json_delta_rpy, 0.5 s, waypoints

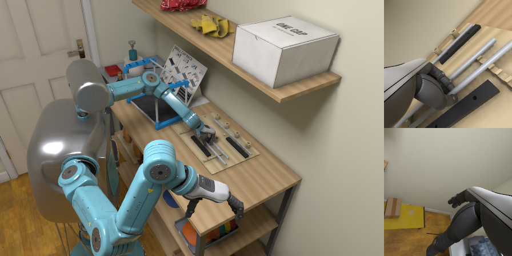R 438 -515 512, 9 -1 -100, 98 -17 9, 96, tips 15 -12 123, 21 106 124, 4 106 125. L 620 276 29, 0 0 -100, -93 -37 0, 7, tips 15 -32 124, 21 -55 125, 4 -55 125. Base. Camera 297 -938 1122, 15 77 -62, 99 -16 4

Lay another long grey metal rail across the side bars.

{"right": {"position": {"x": 0.2, "y": 0.1, "z": 0.0}}, "left": {"position": {"x": -0.5, "y": 0.0, "z": 13.7}, "rotation": {"roll": -0.1, "pitch": 0.3, "yaw": 0.0}, "grip": 0.00, "thumb": {"thumb_x": 0.9, "thumb_y": -14.5, "thumb_z": -4.5}, "index": {"index_x": -1.0, "index_y": 8.5, "index_z": -3.7}, "middle": {"middle_x": 0.1, "middle_y": 4.4, "middle_z": -1.9}}, "base": {"forward": 0.2, "left": 0.1, "turn_left": 0.0}}
